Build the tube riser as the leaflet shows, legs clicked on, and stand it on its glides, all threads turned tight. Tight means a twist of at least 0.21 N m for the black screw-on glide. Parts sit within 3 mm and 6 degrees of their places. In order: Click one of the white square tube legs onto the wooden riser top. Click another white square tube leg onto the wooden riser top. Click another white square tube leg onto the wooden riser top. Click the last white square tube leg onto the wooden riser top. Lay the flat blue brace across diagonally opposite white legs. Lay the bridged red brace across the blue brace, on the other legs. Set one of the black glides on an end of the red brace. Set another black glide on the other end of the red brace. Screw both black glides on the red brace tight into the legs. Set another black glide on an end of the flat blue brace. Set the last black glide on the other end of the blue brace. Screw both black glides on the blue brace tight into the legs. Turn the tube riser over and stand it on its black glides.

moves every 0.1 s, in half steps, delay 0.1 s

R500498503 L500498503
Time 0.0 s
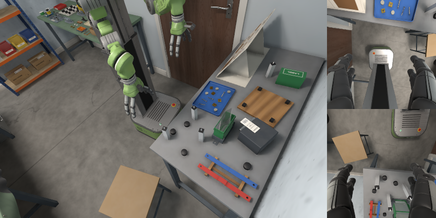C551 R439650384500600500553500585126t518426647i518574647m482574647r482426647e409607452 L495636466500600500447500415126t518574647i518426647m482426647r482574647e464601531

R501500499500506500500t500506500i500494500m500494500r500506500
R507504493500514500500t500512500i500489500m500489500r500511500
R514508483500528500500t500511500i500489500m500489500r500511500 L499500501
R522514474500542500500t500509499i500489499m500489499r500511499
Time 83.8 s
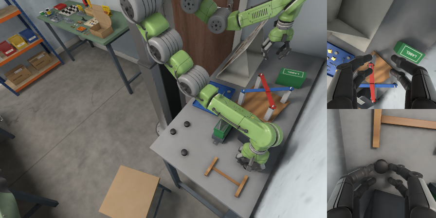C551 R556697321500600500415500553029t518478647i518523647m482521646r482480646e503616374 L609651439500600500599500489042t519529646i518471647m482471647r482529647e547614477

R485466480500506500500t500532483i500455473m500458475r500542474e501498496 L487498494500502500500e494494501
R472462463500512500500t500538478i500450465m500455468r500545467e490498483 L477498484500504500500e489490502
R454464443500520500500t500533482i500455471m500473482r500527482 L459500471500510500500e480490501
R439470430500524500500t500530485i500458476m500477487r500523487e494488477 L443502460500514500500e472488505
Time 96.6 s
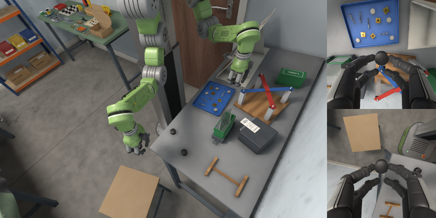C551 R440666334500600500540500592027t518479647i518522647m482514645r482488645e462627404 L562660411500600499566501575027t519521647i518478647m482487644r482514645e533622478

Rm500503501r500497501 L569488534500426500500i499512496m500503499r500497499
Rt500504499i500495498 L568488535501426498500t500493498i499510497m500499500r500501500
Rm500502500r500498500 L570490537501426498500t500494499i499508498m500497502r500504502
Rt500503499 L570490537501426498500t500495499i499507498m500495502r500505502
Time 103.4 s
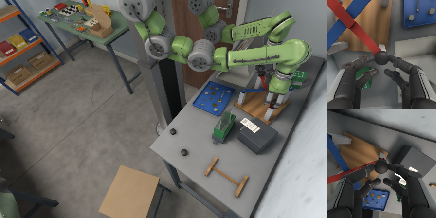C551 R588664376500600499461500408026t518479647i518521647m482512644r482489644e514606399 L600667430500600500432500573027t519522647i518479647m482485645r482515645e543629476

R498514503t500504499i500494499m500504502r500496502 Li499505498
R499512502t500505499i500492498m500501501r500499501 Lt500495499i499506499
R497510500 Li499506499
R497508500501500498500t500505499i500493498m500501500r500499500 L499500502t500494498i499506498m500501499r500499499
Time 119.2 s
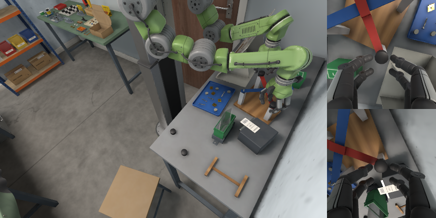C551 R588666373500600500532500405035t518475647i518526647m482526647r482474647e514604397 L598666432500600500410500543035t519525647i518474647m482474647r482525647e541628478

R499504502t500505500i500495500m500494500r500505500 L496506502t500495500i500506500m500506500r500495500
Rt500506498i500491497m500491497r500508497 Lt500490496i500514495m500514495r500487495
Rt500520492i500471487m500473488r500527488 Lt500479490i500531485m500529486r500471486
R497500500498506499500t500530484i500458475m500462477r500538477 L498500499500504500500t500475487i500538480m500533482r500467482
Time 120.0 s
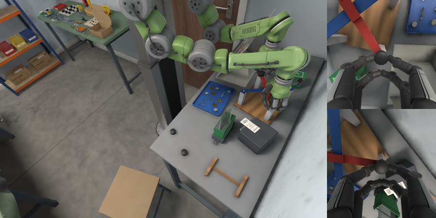C551 R588667374500600500502500400024t518480646i518520646m482506640r482495640e514605398 L599667431500600500426500568025t519519646i518479646m482494640r482505640e542628477

R506498516500624500500t501514496i500479493m500498500r500503500 L502498484500624500500t500489496i500518494m500500501r500499500
R510498514501624498500t501511497i500484495m500501501r500499501 L498498482499624502500t500491497i500515495m500498501r500501501
R512498511498624499500t500509497i500487496m500504501r500496501 L494498484499624502500t500493497i500512496m500496501r500504501
R514500508500626500500t500507498i500490497m500506502r500494502 L492498484500624500500t500494498i500510497m500494502r500506502
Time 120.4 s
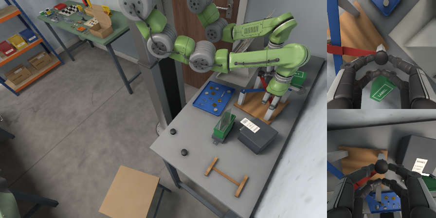C551 R590667378500600500418500443026t519479647i518521647m482507643r482493643e516608399 L601667427500600500515500599026t519520646i518478646m482492642r482507642e544625475

R515500503500626500500t500506498i500492498m500507502r500493502 L488500486500624500500t500495498i500509497m500494502r500506502
R514500500500624500500t500505498i500493498m500507502r500493502 L485498487500622500500t500493498i500513496m500499501r500501501
R515500496500624500500t500504499i500494499 L481498492500624500500t500488496i500520493m500508497r500492497
R515498493498624499500m500504501r500496501 L479498495500624500500t500484494i500526489m500515493r500485493
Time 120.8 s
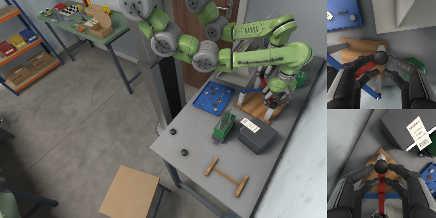C551 R593667379500600500401500516027t518479647i518521647m482514645r482487644e518607399 L599667424500600500579500561027t519520646i518478646m482487644r482512644e543623474

R511498488498626499500t500507498i500490497m500498499r500502499 L478500499500624500500i500525490m500512494r500489494
R508498486501626498500t500511497i500484495m500492498r500508498 L478498504500622500500t500485495i500522492m500506498r500495498
R504500483501624498500t500511496i500483494m500491497r500509497 L480498508500622500500t500488497i500518495m500501501r500500501
R503500482500624500500i500484495m500494498r500506498 L482498512500624500500t500490497i500515496m500498501r500502502
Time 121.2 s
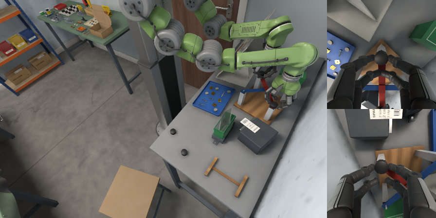C551 R596667377500600500450500587026t518479647i518522647m482514644r482487644e521607397 L595667423500600500598500479025t519520646i518479646m482494641r482506641e541621476

R498498482500624500500t501508497i500487496m500501500r500499500 L484500516500624500500t500492498i500512497m500496502r500504502
R493498483500624500500t501506498i500490497m500505502r500495502 L487500518500624500500t500493498i500510497m500494502r500506502
R490498483498624499500t500505499i500491498m500507503r500493503 L491500520502622501500t500494498i500508497m500493502r500507502
R486500485500626500500t500504499i500493498m500506502r500494502 L494500523500624500500t500495499i500506498m500494502r500506502
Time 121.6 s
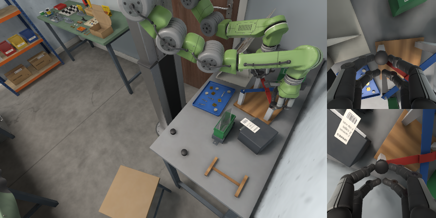C551 R596667373500600500534500594026t518479647i518522647m482510643r482490643e522606395 L592667425500600500547500412026t519521647i518478647m482490643r482509643e538618479

R484500489500626500500t500504499m500505501r500495501 L499500522500624500500t500496499i500505499m500495502r500505502
R481500492500624500500t500504499i500494499 L502500521500624500500i500504499
R481500496500624500500i500494498 L506500519502622501500m500497501r500503501
R478500499500624500500t500507498i500489497m500497499r500503499 L510500517502622501500i500504499
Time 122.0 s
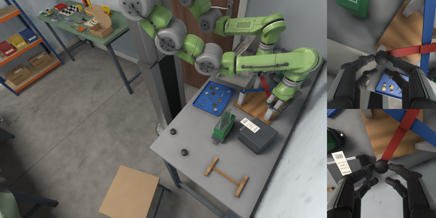C551 R593667370500600500597500523027t518479647i518522647m482517645r482484645e519610395 L592667430500600500452500412027t519522647i518478647m482484646r482516646e536613482

R480500503500624500500t500510497i500484495m500491497r500508497 L512500514500622500500t500496499i500503499
R481500506500620500500t500512496i500482494m500489496r500511496 L515500510500618500500i500504499
R487498505500580500500t500511496i500484495m500493498r500507498 L510500507500580500500t500495498i500506498m500501499r500499499
R493498503500534500500t500509497i500488496m500501500r500500501 L505500503500534500500t500494498i500507498m500503499r500497499
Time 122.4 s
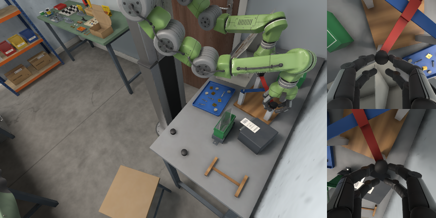C551 R589668371500600500582500443026t518479647i518521647m482509643r482491642e516613396 L595667432500600500403500476027t519522647i518478647m482482646r482517646e536610482

Rt500507498i500490497m500506502r500495502e501502498 Lt499492498i500508498m500504499r500496499e500478500
Rt500506498i500492497m500507502r500493502 Lt499490497i500512497m500507498r500493498
Rt500505498i500493498m500506502r500494502 Lt499485495i500517494m500511496r500489496
Rt500504499i500494499m500505502r500495502 Lt500488496i500514495m500507497r500494497
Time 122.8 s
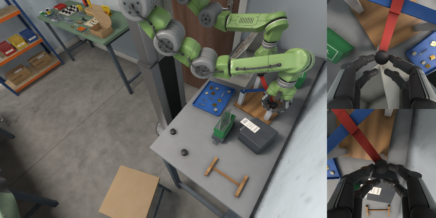C551 R589667371500600500578500437027t518479647i518522647m482513644r482487644e516613396 L595667432500600500401500483026t518521647i518479647m482487644r482512644e536607482

Ri500495499m500502501r500498501 Lt500492497i500510497m500501499r500499499
Rt500502500i500498500m500499500r500501500 L499498502t500497499i500504499m500497501r500503501
Rt500500499i500501500m500498499r500502499 L499496502t500501500i500499500m500495502r500504502
R497494500t500499500m500499499r500501499 L497494500t500501500i500498500m500495502r500504502
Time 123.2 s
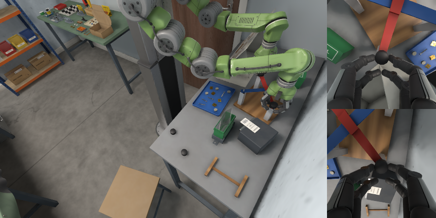C551 R589667371500600500578500437028t518478647i518522647m482516645r482485645e516613396 L595667432500600500402500483027t519522647i518479647m482490643r482509643e536607482

R497492500500496500500t500498499i500502499m500501499r500499499 L497492500500494500500t500501500i500498500m500496501r500504501
R504492498500458500500t500498500i500502500m500503500r500497500 L491492499500458500500t500502500i500498500m500496501r500504501
R511496495500412500500t500495500i500505500m500507501r500493501 L486496495501412498500t500505500i500495500m500493501r500508501
R516496494498384499500t500497500i500504500m500508501r500491501 L482498490501386498500i500496500m500490502r500511502
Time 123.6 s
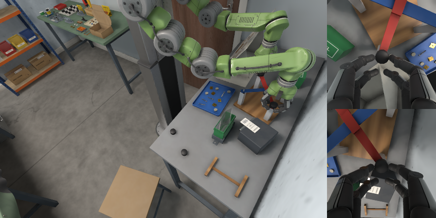C551 R590667371500600500584500446031t518476647i518524647m482516644r482485644e517613395 L595666432500600500404500472031t519524647i518477647m482486644r482513644e536607482

R517498497500378500500m500508502r500491502 L485500487500380500500t500502500m500490502r500511502
R515500503500376500500i500500499m500506501 L486498485498378499500t500500499m500492501
R514498508500376500500m500504501r500496501 L489500485500378500500r500505501
R514498512500376500500 L494498481500378500500
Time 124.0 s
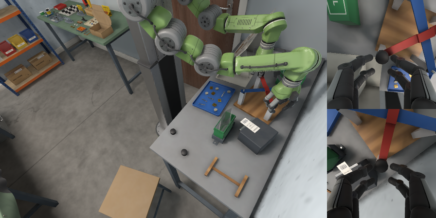C551 R594667370500600500593500537038t518473647i518527647m482525646r482475646e521608395 L592666429500600500466500406038t519527647i518473647m482475646r482525646e536612481

R512498514500378500500 L498498482500378500500
R508500516500378500500r500499500 L503498482501378498500
R503498517501378498500 L506500485501378498500
R499498519501378498500 L509500487500378500500
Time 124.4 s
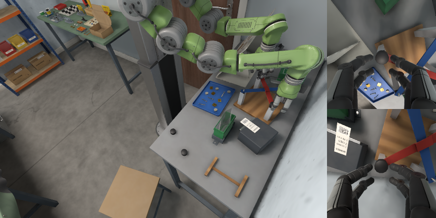C551 R596667373499600500542500591037t518473647i518526646m482526646r482474646e523606395 L592666426500600500539500408038t519527646i518473647m482474646r482526647e537615479

R496498519500378500500 L511498488500378500500
R492498519498376499500 L515498493500378500500
R489498516498378499500 L515498496501380498500
R485500514500378500500 L516498501501378498500
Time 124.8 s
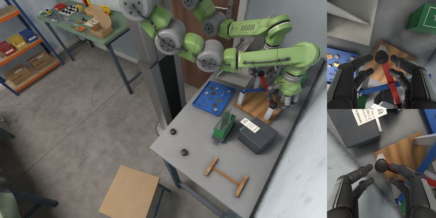C551 R596666377500600500448500586037t518473647i518526646m482526646r482473646e521607398 L595666423500600500598500480038t519527646i518473647m482474646r482526647e541619476

R483498510500378500500 L515498503500378497500
R480498508500376500500 L514500508498378499500
R479498505500376500500 L512500511500380500500
R480498501500378500500 L510498514500380500500
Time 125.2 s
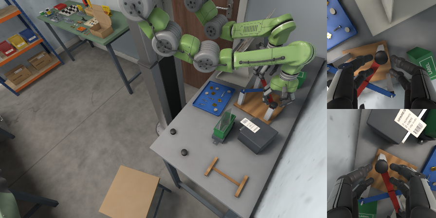C551 R593666379500600500401500516037t518473647i518526646m482526646r482473646e518608399 L599666424500600500579500561038t519527646i518473647m482474646r482526647e543622475

R478500497500378500500 L508498516500378500500
R480500493500378500500 L503498517500378500500
R482498490500376500500 L500498517500378500500
R486498485500378500500 L495498518501380498500
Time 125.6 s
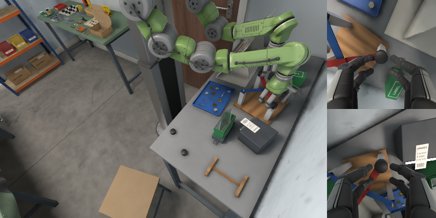C551 R589666378500600500424500435037t518473647i518526646m482526646r482473646e514608399 L600666427500600500505500600038t519527646i518473647m482474646r482527647e543625476

R488498482500378500500 L493498517501380498500
R493498483500376500500e501478491 L489500516500378500500
R497498483500382500500 L485500514500384500500
R498500489500422500500 L489498509500422500500
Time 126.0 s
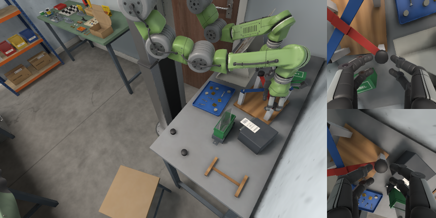C551 R588666375500600500500500400037t518473647i518526646m482526646r482473646e514604397 L599666431500600500428500569038t519527646i518473647m482474646r482527647e542628477

R498498496498466499500 L495498504500468500500
L497498500500494500500
R497498500500500500500
hold
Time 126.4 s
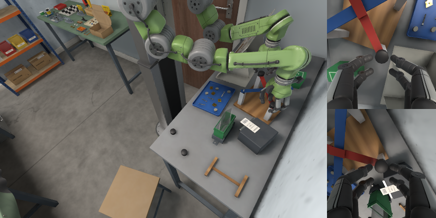C551 R588666374500600500525500403037t518473647i518526646m482526646r482473646e514604397 L598666432500600500413500549038t519527646i518473647m482474646r482527647e541628478

hold
R497504500t500503500i500498500m500498500r500502500 L497504500t500498500i500503500m500502500r500498500
R497508500t500505500i500496500m500496500r500505500 L496508499t500496500i500506500m500504500r500495500
Rt500505500i500496500m500496500 Lt500496500r500495500
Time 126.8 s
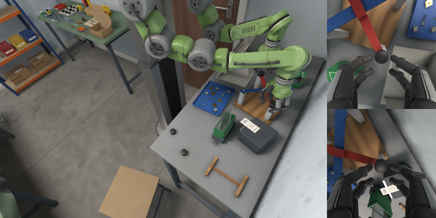C551 R588667373500600500525500403035t518474647i518526646m482526646r482474646e514604397 L598667432500600500413500550036t519526646i518474647m482474646r482526647e541629478

Rt500505500i500496500m500496500r500505500 L497500500t500496500i500506500m500504500r500495500
Rt500501500i500499500m500499500r500501500 Lt500496500i500500499m500504500r500496500
R497498500500508500500t500518493i500476491m500477491r500524491 L497500500500508500500t500496499i500509497m500507498r500492498
R498498506500548500500t500533482i500456474m500457474r500543474 L502500497500548500500t500479491i500533484m500529486r500470485
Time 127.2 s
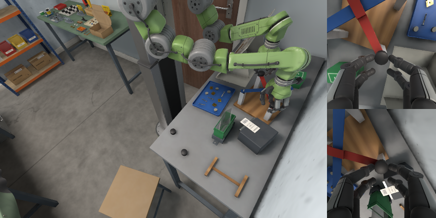C551 R588667374500600500525500403029t518477647i518523646m482522646r482479646e514604397 L598667432500600500413500550030t519522646i518477647m482478646r482521647e541629478

R498498513500592500500t500540475i500448462m500452464r500548463 L509498491500590500500t500466481i500551467m500545470r500454468
R500498517498618499500t500535480i500454470m500471480r500529479 L508498486500616500500t500465479i500552463m500541470r500460469
R503498517498624499500t501531484i500459476m500476487r500524486 L506498485500622500500t500467482i500548470m500529482r500472481
R507496515500624500500t501528487i500462480m500480490r500520490 L500496483500622500500t500471486i500543476m500524487r500477487
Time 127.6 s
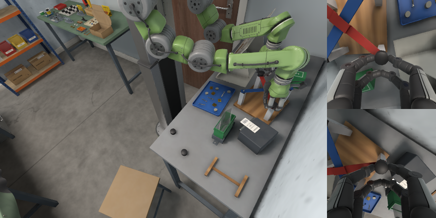C551 R588668376500600500472500404024t518480646i518520645m482505639r482496639e514606398 L600668430500600500450500587024t519520645i518479646m482495639r482504639e542627477

R511496512500622500500t501526489i500465483m500482492r500518491 L497496483500622500500t499474488i500540479m500520489r500480489
R513496509500622500500t500523491i500468486m500485493r500515493 L494496484500622500500t499477490i500537482m500517491r500482491
R514498508498624499500t500520492i500472488m500489495r500511494 L492498484500622500500t499480492i500533485m500514493r500486493
R515498503498624499500t500517494i500477491m500494497r500507497 L488498486500622500500t500483494i500530488m500510496r500489495
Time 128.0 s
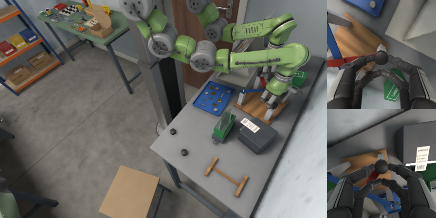C551 R591668379499600500405500469025t518480646i518521646m482505641r482495641e517607399 L600668426500600500543500590025t518519645i518479646m482495641r482505641e543624475

R516498499501624498500t500513496i500482494m500499500r500502499 L485496490500622500500t500485495i500526490m500507497r500492497
R515498493501622498500t500511497i500486496m500502501r500498501 L483498493500622500500t500488496i500523492m500504498r500495498
R514498490500622500500t500509498i500489497m500504502r500496502 L481498496500622500500t500490497i500519494m500501500r500499500
R511498488500624500500t501507498i500491497m500506502r500494502 L480498501500622500500t500493498i500515496m500497501r500502501
